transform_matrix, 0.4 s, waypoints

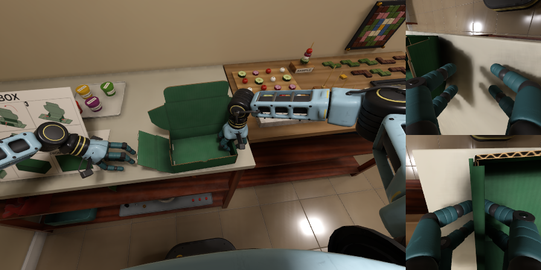R 473 -167 25, 0 0 -100, 0 100 0, 4, tips 19 -5 124, 19 15 128, -19 17 128, -19 -2 129. L 441 224 49, 1 -62 -78, -1 78 -62, 47, tips 19 32 131, 19 -32 131, -19 -32 131, -19 32 131. Base. Head -7 55. Camera 123 -8 605, 57 -8 -81, -13 -99 0
right matrix: -1.000 0.002 0.004 0.473 0.002 1.000 -0.001 -0.167 -0.004 -0.001 -1.000 0.025; gripper: 0.004; thumb: 0.019 -0.005 0.124; index: 0.019 0.015 0.128; middle: -0.019 0.017 0.128; ring: -0.019 -0.002 0.129
left matrix: -1.000 -0.014 0.010 0.441 -0.017 0.783 -0.622 0.224 0.001 -0.622 -0.783 0.049; gripper: 0.047; thumb: 0.019 0.032 0.131; index: 0.019 -0.032 0.131; middle: -0.019 -0.032 0.131; ring: -0.019 0.032 0.131
base: 0.000 0.000 0.000
head: -0.129 0.952

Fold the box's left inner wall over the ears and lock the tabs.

right matrix: -1.000 -0.006 -0.005 0.473 -0.006 1.000 -0.003 -0.167 0.005 -0.003 -1.000 0.019; gripper: 0.000; thumb: 0.019 0.001 0.121; index: 0.019 -0.010 0.115; middle: -0.019 -0.010 0.114; ring: -0.019 0.030 0.104
left matrix: -0.999 -0.027 0.040 0.441 -0.049 0.613 -0.788 0.168 -0.003 -0.789 -0.614 0.057; ring: -0.019 0.033 0.131
